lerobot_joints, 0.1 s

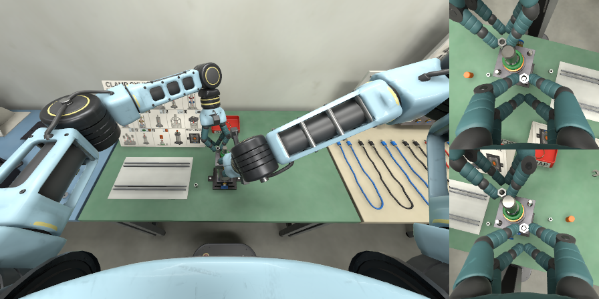R joints 114 25 -115 135 -113 68 12, 372 -28 191, 44 11 -89, 24 -97 0, 11, tips 18 -13 130, 19 13 130, -19 7 129, -19 -7 129. L joints 87 14 -91 66 113 -98 -23, 455 28 189, -45 -11 -89, -24 97 0, 10, tips 19 13 131, 19 -14 131, -19 -6 129, -19 8 129. Torso joints 781. Base. Head 0 54. Camera 128 0 621, 58 0 -81, 0 -100 0
{"right_j1.pos": 114.3, "right_j2.pos": 24.7, "right_j3.pos": -115.0, "right_j4.pos": 135.3, "right_j5.pos": -113.1, "right_j6.pos": 67.7, "right_j7.pos": 12.3, "right_grip.pos": 10, "right_thumb_x.pos": 18.0, "right_thumb_y.pos": -13.3, "right_thumb_z.pos": 130.5, "right_index_x.pos": 18.6, "right_index_y.pos": 13.5, "right_index_z.pos": 130.3, "right_middle_x.pos": -18.6, "right_middle_y.pos": 6.6, "right_middle_z.pos": 128.6, "right_ring_x.pos": -18.6, "right_ring_y.pos": -7.5, "right_ring_z.pos": 128.9, "left_j1.pos": 86.8, "left_j2.pos": 13.9, "left_j3.pos": -91.2, "left_j4.pos": 66.3, "left_j5.pos": 112.8, "left_j6.pos": -98.0, "left_j7.pos": -22.7, "left_grip.pos": 9, "left_thumb_x.pos": 18.5, "left_thumb_y.pos": 12.9, "left_thumb_z.pos": 130.6, "left_index_x.pos": 18.6, "left_index_y.pos": -13.8, "left_index_z.pos": 131.5, "left_middle_x.pos": -18.6, "left_middle_y.pos": -6.4, "left_middle_z.pos": 128.8, "left_ring_x.pos": -18.6, "left_ring_y.pos": 7.7, "left_ring_z.pos": 128.8, "t1.pos": 780.9, "forward.pos": 0.0, "left.pos": 0.0, "turn_left.pos": 0.0, "pan.pos": 0.0, "tilt.pos": 54.3}

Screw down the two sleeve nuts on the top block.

{"right_j1.pos": 116.1, "right_j2.pos": 35.9, "right_j3.pos": -119.9, "right_j4.pos": 137.4, "right_j5.pos": -113.3, "right_j6.pos": 53.3, "right_j7.pos": -19.0, "right_grip.pos": 18, "right_thumb_x.pos": 18.0, "right_thumb_y.pos": -19.3, "right_thumb_z.pos": 130.5, "right_index_x.pos": 18.6, "right_index_y.pos": 18.5, "right_index_z.pos": 130.3, "right_middle_x.pos": -18.6, "right_middle_y.pos": 14.6, "right_middle_z.pos": 129.6, "right_ring_x.pos": -18.6, "right_ring_y.pos": -14.5, "right_ring_z.pos": 129.9, "left_j1.pos": 85.7, "left_j2.pos": 25.7, "left_j3.pos": -89.9, "left_j4.pos": 80.7, "left_j5.pos": 113.2, "left_j6.pos": -86.3, "left_j7.pos": 1.8, "left_grip.pos": 18, "left_thumb_x.pos": 18.5, "left_thumb_y.pos": 18.9, "left_thumb_z.pos": 130.6, "left_index_x.pos": 18.6, "left_index_y.pos": -19.8, "left_index_z.pos": 130.5, "left_middle_x.pos": -18.6, "left_middle_y.pos": -15.4, "left_middle_z.pos": 129.8, "left_ring_x.pos": -18.6, "left_ring_y.pos": 15.7, "left_ring_z.pos": 129.8, "t1.pos": 782.0, "forward.pos": 0.1, "left.pos": 0.0, "turn_left.pos": 0.0, "pan.pos": 0.0, "tilt.pos": 54.3}
